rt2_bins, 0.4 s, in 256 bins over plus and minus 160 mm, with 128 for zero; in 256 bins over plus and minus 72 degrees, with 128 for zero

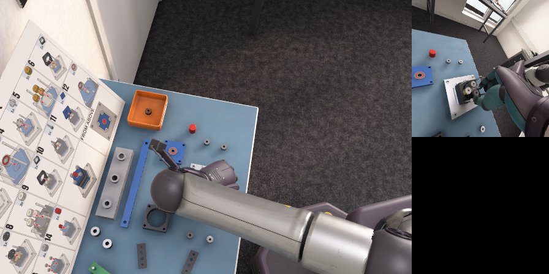R 459 -229 87, 0 0 -100, -94 -35 0, 9, tips 15 29 124, 15 64 126, 6 44 66, -10 42 58, -22 40 53. Base. Camera 584 14 925, -15 -40 -91, -97 24 6

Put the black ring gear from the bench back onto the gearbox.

0 128 128 148 128 128 128 227 128 128 128 128 129 127 128 129 132 128 128 133 129 126 131 128 128 128
